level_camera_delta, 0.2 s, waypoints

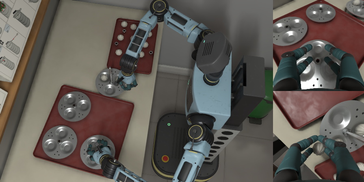R -14 1563 794, -5 100 -5, -74 0 67, 0, tips 19 -8 131, 19 5 131, -19 23 131, -19 -22 131. L -155 1574 459, -39 67 63, 85 0 53, 29, tips 19 22 131, 19 -23 131, -19 -23 131, -19 23 131. Base. Camera 2390, 2 90 44, 100 -3 0

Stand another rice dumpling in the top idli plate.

R428496471498444501500t500502499i500496498m500497499r500504499 L500500500500500500499t500500500i500500500m500501500r500500500 B500500500
